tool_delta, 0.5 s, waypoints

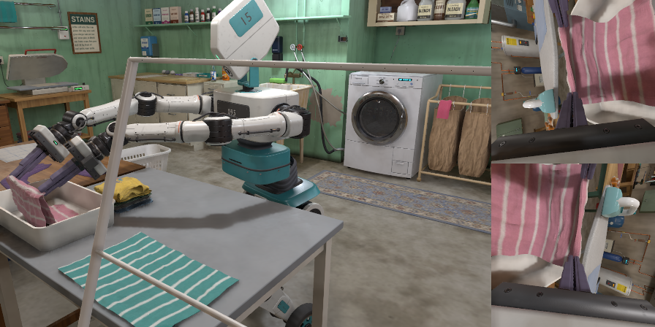R -725 401 1182, -51 54 -67, -34 -84 -41, 2. L -574 401 1056, -72 51 -47, 33 85 41, 2. Base. Camera 553, 0 30 95, 100 1 0

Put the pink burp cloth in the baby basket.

R508393472550501503499 L498601477454500489501 B500500500
